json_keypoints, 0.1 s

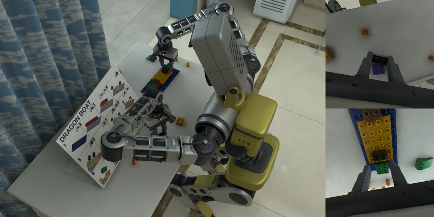R 439 -252 75, -1 -12 -99, 100 0 -1, 41. L 272 114 55, -21 13 -97, 42 91 3, 31. Base. Camera -128 811 1274, 30 -54 -79, -88 -48 0
{"right": {"points": [440.2, -237.7, 193.7, 409.0, -252.2, 74.8, 469.6, -252.1, 74.3]}, "left": {"points": [297.0, 99.2, 171.1, 282.6, 137.4, 55.5, 261.2, 91.3, 54.1]}, "base": [0.0, 0.0, 0.000]}

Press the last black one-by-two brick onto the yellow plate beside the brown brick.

{"right": {"points": [432.0, -270.9, 206.0, 400.9, -286.9, 87.3, 460.9, -278.8, 85.9]}, "left": {"points": [319.0, 60.3, 187.7, 300.2, 87.8, 70.7, 294.7, 47.3, 69.2]}, "base": [-0.1, 0.0, 0.000]}
